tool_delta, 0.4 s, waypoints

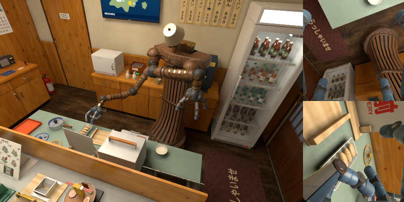R -585 1203 1222, -28 44 -86, -89 -44 6, 0, tips 0 34 122, 78 0 179, 0 48 179, -48 0 179. L 329 777 964, 0 100 1, -99 0 -12, 195, tips 0 110 179, 110 0 179, 0 -110 179, -110 0 179. Base. Camera 1319, 2 60 80, 100 -3 0

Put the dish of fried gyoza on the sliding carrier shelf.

R481526516511488453500t500500500i500500500m500501500r500500500 L500500500 B500500500
